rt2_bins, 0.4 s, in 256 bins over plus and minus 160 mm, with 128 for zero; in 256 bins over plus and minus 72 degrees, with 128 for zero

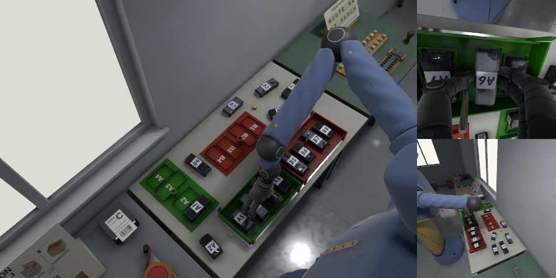R 483 -3 45, -2 21 -98, -12 97 21, 47, tips 0 -35 176, 15 35 178, -15 35 178. Base. Camera 153 425 1402, 44 -31 -84, -64 -76 -6

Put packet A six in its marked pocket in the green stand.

0 128 128 129 128 128 128 165 128 119 129 128 135 129 128 135 129 128 128 128
